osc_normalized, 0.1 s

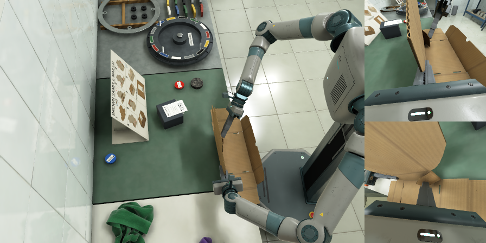R 532 -18 874, 37 63 -68, 11 -76 -64, 0. L 543 173 881, 8 -85 -53, -99 -14 8, 3. Base. Camera 716 865 2399, 1 -53 -85, -100 -2 0

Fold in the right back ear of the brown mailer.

[0.015, -0.106, -0.002, -0.008, 0.044, 0.050, 1.00, -0.002, -0.002, 0.002, 0.000, 0.000, 0.000, 0.99, 0.000, 0.000, 0.000]
